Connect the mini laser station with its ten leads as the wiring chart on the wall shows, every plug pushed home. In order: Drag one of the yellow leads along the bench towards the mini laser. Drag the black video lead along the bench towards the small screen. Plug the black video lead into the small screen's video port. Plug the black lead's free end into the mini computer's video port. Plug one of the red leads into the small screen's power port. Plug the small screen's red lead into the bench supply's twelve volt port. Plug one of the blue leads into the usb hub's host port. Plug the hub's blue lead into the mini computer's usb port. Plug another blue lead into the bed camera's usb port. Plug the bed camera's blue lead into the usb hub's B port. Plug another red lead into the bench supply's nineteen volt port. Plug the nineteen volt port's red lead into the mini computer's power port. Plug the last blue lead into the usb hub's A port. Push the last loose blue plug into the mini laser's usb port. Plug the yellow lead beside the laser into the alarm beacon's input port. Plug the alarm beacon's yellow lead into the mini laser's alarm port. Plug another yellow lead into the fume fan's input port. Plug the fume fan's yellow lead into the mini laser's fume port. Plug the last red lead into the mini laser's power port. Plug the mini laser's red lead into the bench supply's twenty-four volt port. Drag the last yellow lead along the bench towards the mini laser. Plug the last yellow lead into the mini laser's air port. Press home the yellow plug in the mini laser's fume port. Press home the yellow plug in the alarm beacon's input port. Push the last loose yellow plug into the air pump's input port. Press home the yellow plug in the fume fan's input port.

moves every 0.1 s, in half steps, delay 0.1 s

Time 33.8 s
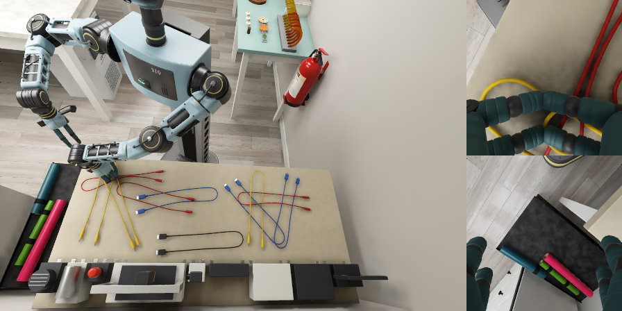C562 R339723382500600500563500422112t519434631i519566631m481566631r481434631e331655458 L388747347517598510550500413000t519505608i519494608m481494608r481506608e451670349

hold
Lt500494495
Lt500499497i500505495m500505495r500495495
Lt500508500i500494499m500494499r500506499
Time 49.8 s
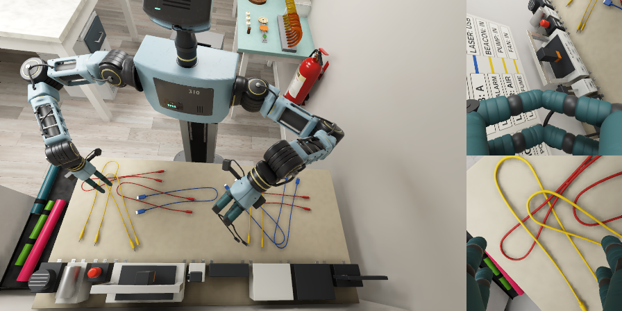C562 R383722328500600500585500447112t519434631i519566631m481566631r481434631e352655396 L507640279440567456534571561000t519503610i519494611m481495609r481505609e594640346

B504510517
B504510517
B504509517
B503509516
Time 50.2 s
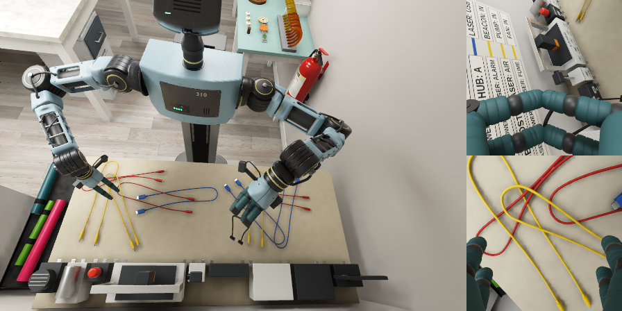C562 R392722321500600500587500451112t519434631i519566631m481566631r481434631e356655387 L518640278442567453531571563000t519503610i519494611m481495609r481505609e601640350

B503509515
B503508514
B503507513
B503507511
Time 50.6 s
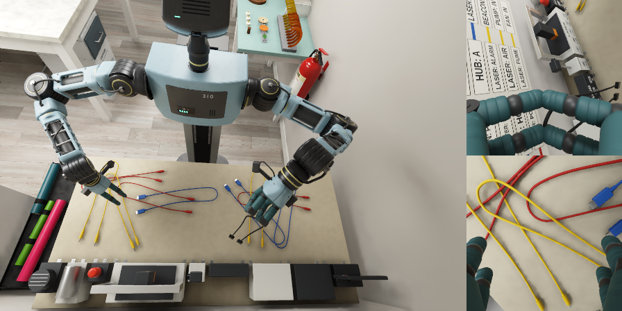C562 R398722316500600500589500455112t519434631i519566631m481566631r481434631e360655382 L526640279444567451529571564000t519503610i519494611m481495609r481505609e605640353

B503506510
B502505509
B502504508
B501503506
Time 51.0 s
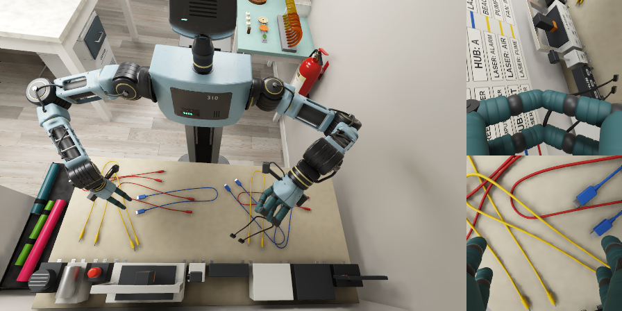C562 R404722312500600500590500457112t519434631i519566631m481566631r481434631e363655376 L533641279445567449527571565000t519503610i519494611m481495609r481505609e609640356

B501502504
B501502502
hold
hold
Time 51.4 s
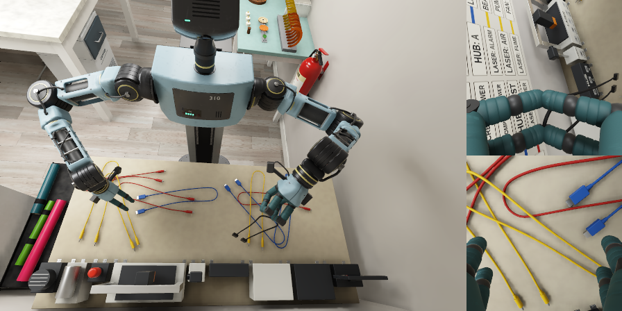C562 R406722311500600500591500459112t519434631i519566631m481566631r481434631e365655374 L536640279446567448526571565000t519503610i519494611m481495609r481505609e611640357

B500500501
B500501502
B500501502
B501501503
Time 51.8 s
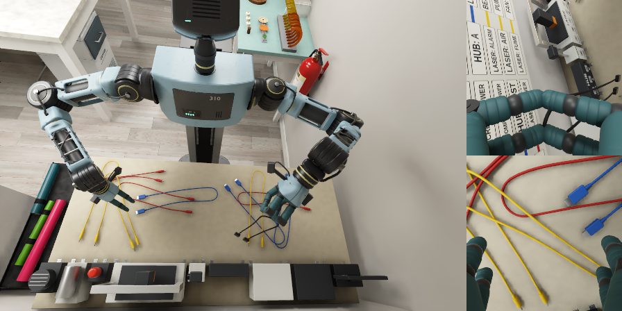C562 R406722310500600500591500459112t519434631i519566631m481566631r481434631e365655374 L536640279446567448526571565000t519503610i519494611m481495609r481505609e611640357

B501502503
B501503504
B501503504
B501502505
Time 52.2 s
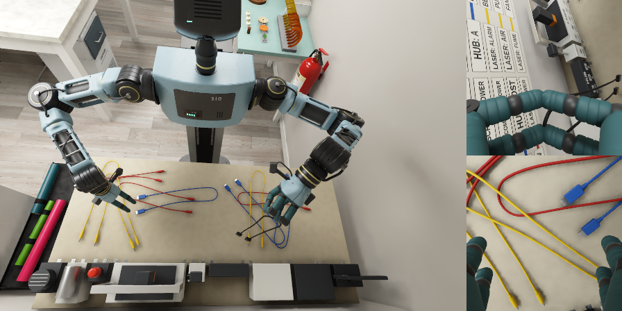C562 R408723309500600500592500460112t519434631i519566631m481566631r481434631e366655372 L538641279447567448525571566000t519503610i519494611m481495609r481505609e613640358

B501503505
B501503506
B502504506
B502504507
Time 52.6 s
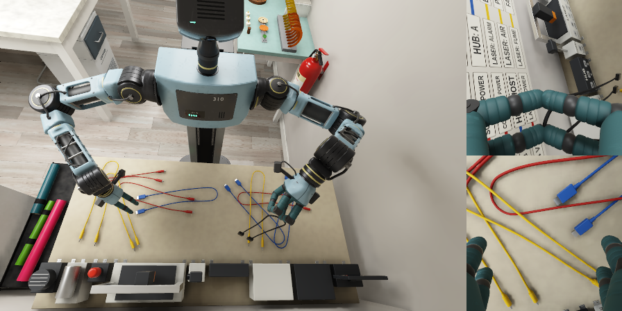C562 R411722308500600500592500461112t519434631i519566631m481566631r481434631e368655370 L541640279448567447524571566000t519503610i519494611m481495609r481505609e615640359

B502504507
B501504507
B502505507
B502505508
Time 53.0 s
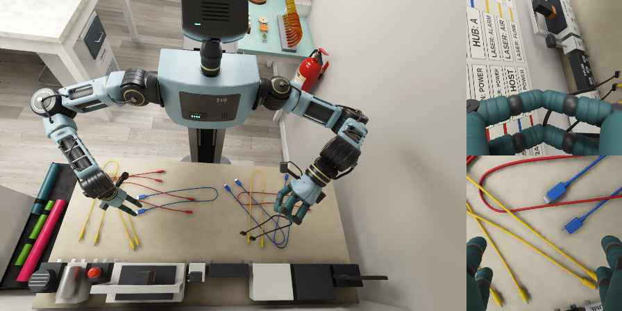C562 R415722305500600500593500463112t519434631i519566631m481566631r481434631e370655367 L546641280449567446523571567000t519503610i519494611m481495609r481505609e617640361

B502504509
B502504509
B502505508
B502505508
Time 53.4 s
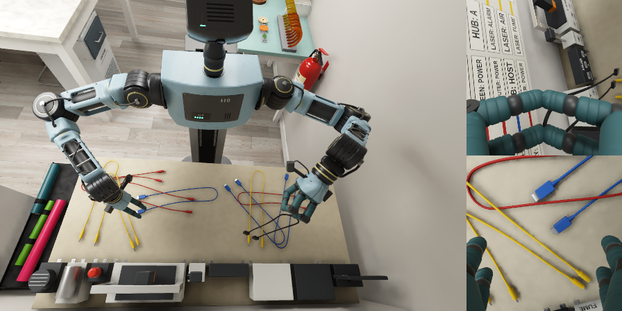C562 R420722302500600500594500466112t519434631i519566631m481566631r481434631e374655362 L551640280450567444521571567000t519503610i519494611m481495609r481505609e621640364

B502505509
B502505509
B502506509
B502505509
